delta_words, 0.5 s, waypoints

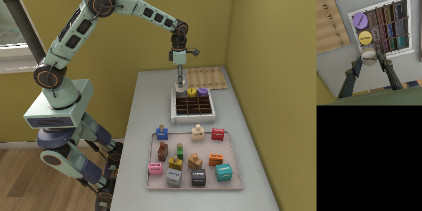R 54 633 921, 0 100 0, -4 0 -100, 51. Base. Camera 1589, -6 65 76, 100 10 0

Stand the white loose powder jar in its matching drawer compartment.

R down 21 near 1 tipaway 0 close 3 B500500500
